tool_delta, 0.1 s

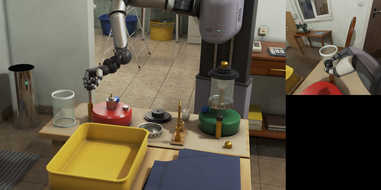R -199 576 1529, -16 56 -81, -98 -4 17, 11, tips 12 22 105, 13 54 106, 6 37 56, -9 35 50. Base. Camera 720, 1 37 93, 100 -2 0

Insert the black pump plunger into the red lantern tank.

R486499509500501500489t500505499i501494499m500500500r500500500 B500500500
